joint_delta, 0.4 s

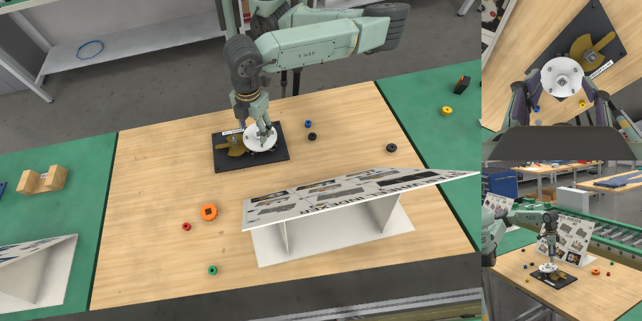R joints -44 103 72 120 69 98 143, 593 -126 120, 0 0 -100, -68 -73 0, 72. Torso joints 609. Base. Camera 1009 -139 674, -50 -6 -86, 13 98 -14

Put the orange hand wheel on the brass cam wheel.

R656541574290517490471500 T499 B500500500
